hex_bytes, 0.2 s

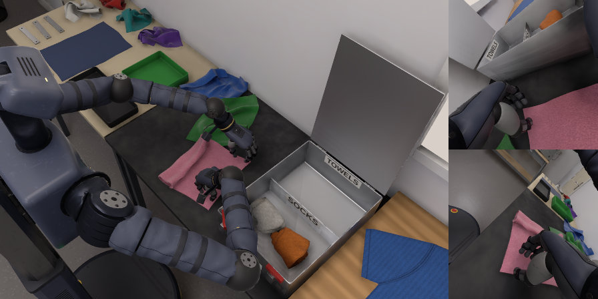R -73 1211 749, 0 100 0, -67 0 74, 30, tips 15 25 124, 21 69 126, 4 70 125, -13 70 122, -27 72 110. L 44 1211 902, 0 100 0, -91 0 41, 29, tips 15 -25 124, 21 -69 125, 4 -69 125, -12 -70 121, -28 -72 110. Base. Camera 2062, -1 79 61, 100 1 0

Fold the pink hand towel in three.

806801812800800800AFC8008008008008008008008008008008008008008008007FF80080F7FE802833B1C800800800800800800800800800800800800800800800800800800
